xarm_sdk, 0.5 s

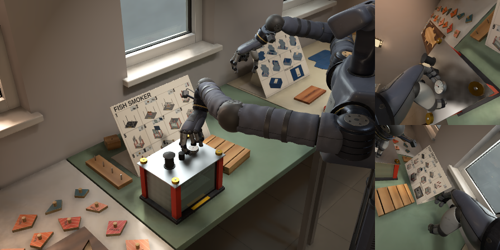R 439 -382 333, 1 0 -100, 99 17 1, 56, tips 14 11 124, 24 82 126, 6 82 125, -10 40 66, -22 39 59. L 558 15 186, -23 11 -97, -49 -87 2, 51, tips 15 -13 124, 24 -80 125, 6 -79 125, -10 -40 66, -21 -40 58. Base. Camera 244 1235 1062, 23 -82 -53, -97 -26 -1
right.set_servo_cartesian([439.0, -381.7, 332.6, 179.7, 0.0, 99.9])
right.set_gripper_position(497)
right.move_thumb(14.5, 11.1, 124.3)
right.move_index(24.2, 82.5, 125.6)
right.move_middle(5.9, 82.1, 125.2)
right.move_ring(-10.0, 40.2, 66.1)
right.move_little(-21.6, 38.6, 59.3)
left.set_servo_cartesian([558.1, 15.2, 185.9, 179.1, 14.7, -29.4])
left.set_gripper_position(455)
left.move_thumb(14.6, -13.1, 124.0)
left.move_index(23.7, -79.8, 124.9)
left.move_middle(6.0, -79.3, 125.2)
left.move_ring(-9.7, -40.4, 65.7)
left.move_little(-21.2, -39.8, 58.3)
base.move(0.0, 0.0, 0.0)

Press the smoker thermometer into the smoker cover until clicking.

right.set_servo_cartesian([439.6, -381.0, 332.5, 179.7, 0.0, 99.9])
right.set_gripper_position(496)
right.move_thumb(14.6, 11.2, 124.3)
right.move_index(24.2, 82.6, 125.6)
right.move_ring(-9.6, 40.4, 65.5)
right.move_little(-21.3, 38.3, 59.3)
left.set_servo_cartesian([560.4, 19.0, 183.3, 179.1, 10.0, -39.3])
left.set_gripper_position(481)
left.move_thumb(14.4, -12.9, 124.2)
left.move_index(23.7, -79.9, 124.9)
left.move_middle(7.5, -86.5, 125.8)
left.move_ring(-9.8, -39.9, 65.6)
left.move_little(-21.3, -38.8, 59.4)
base.move(0.2, 0.0, 0.0)
